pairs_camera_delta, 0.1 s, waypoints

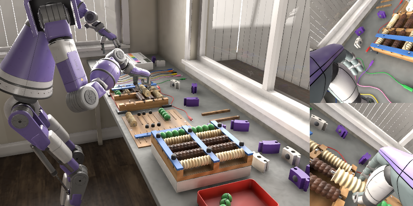R -49 -64 1462, 18 88 43, 93 -29 21, 13, tips 15 27 124, 16 64 126, 6 44 63, -10 42 56. L -264 -302 1779, 1 92 39, -98 -7 19, 61, tips 15 -9 124, 21 -85 125, 4 -85 125, -12 -85 122. Base. Camera 611, -1 -92 -39

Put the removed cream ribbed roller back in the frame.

R: position x=-44 y=-9 z=+28 rotation rx=-0.1 ry=-0.1 rz=+0.1 grip=-13 thumb thumb_x=+2 thumb_y=+18 thumb_z=-5 index index_x=+2 index_y=-18 index_z=-6 middle middle_x=+0 middle_y=+1 middle_z=-1 ring ring_x=-1 ring_y=+1 ring_z=-1 | L: position x=+0 y=-1 z=+0 rotation rx=+0.0 ry=+0.1 rz=+0.3 grip=+1 thumb thumb_x=+0 thumb_y=+1 thumb_z=+0 index index_x=+0 index_y=+0 index_z=+0 middle middle_x=+0 middle_y=-1 middle_z=-1 ring ring_x=+0 ring_y=+1 ring_z=+1 | base forward=+0 left=+0 turn_left=+0.0
